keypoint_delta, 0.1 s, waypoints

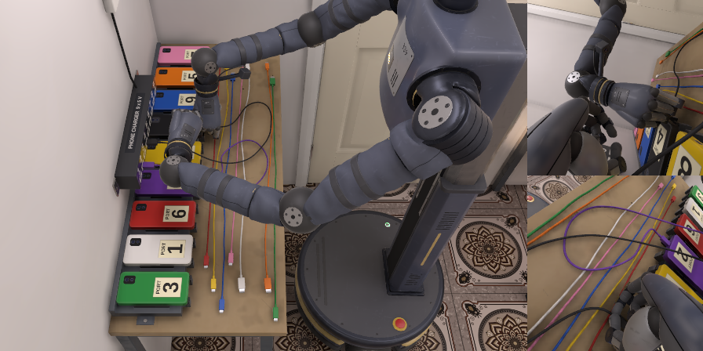R -137 1124 961, -4 94 34, 2 34 -94, 0, tips 18 41 107, 19 53 108, 7 45 62, -10 44 56, -22 42 51. L -209 1020 882, -39 62 68, -50 48 -72, 1, tips 17 -35 107, 18 -59 108, 6 -43 74, -10 -40 66, -21 -39 59. Base. Camera 1144, 0 82 58, 100 0 0

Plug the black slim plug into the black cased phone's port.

R486499501499499500498499500t503521485i504481486m500500501r500500500l500500500 L500499500505498503500503497t500501500i500500501m500500500r500499499l500500499 B500500500
